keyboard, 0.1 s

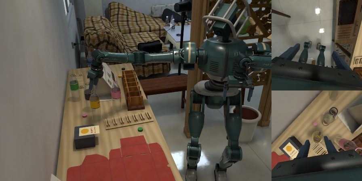R -295 723 1405, -27 96 10, 34 0 94, 48. L 497 697 1146, 0 100 0, -99 0 15, 110. Base. Camera 971, -2 48 88, 100 4 0

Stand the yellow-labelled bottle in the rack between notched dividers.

R> a1 f7 w1 k1
